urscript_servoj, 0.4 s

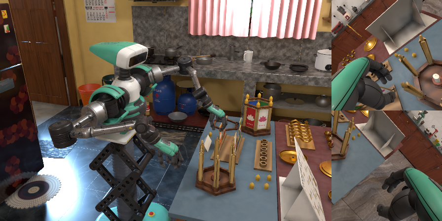R joints 101 104 -88 122 92 -62 3, 397 -401 331, 0 0 -100, 96 26 0, 34, tips 15 22 124, 24 71 125, 6 71 125, -10 40 66, -21 39 60. L joints 110 42 -111 112 60 -64 80, 519 96 274, 2 -2 -100, -100 0 -2, 24, tips 15 -27 124, 24 -66 125, 6 -66 125, -10 -40 66, -22 -39 59. Torso joints 316. Base. Camera 713 -1379 1031, -29 87 -40, 95 31 -2
servoj([1.7610, 1.8217, -1.5342, 2.1239, 1.6013, -1.0873, 0.0451]) # right
rq_move(165) # right
set_thumb([0.015, 0.022, 0.124]) # right
set_index([0.024, 0.071, 0.125]) # right
set_middle([0.006, 0.071, 0.125]) # right
set_ring([-0.010, 0.040, 0.066]) # right
set_little([-0.021, 0.039, 0.060]) # right
servoj([1.9221, 0.7339, -1.9316, 1.9486, 1.0443, -1.1255, 1.3954]) # left
rq_move(192) # left
set_thumb([0.015, -0.027, 0.124]) # left
set_index([0.024, -0.066, 0.125]) # left
set_middle([0.006, -0.066, 0.125]) # left
set_ring([-0.010, -0.040, 0.066]) # left
set_little([-0.022, -0.039, 0.059]) # left
set_torso([0.316])
set_base([0.000, 0.000, 0.0000])

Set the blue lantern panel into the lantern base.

servoj([1.7735, 1.8217, -1.5407, 2.1241, 1.6008, -1.0938, 0.0453]) # right
rq_move(163) # right
set_little([-0.021, 0.039, 0.059]) # right
servoj([1.9130, 0.8937, -1.9826, 1.8163, 1.1297, -0.9558, 1.0833]) # left
set_ring([-0.010, -0.041, 0.066]) # left
set_little([-0.021, -0.039, 0.059]) # left
set_torso([0.315])
set_base([0.000, 0.000, 0.0001])
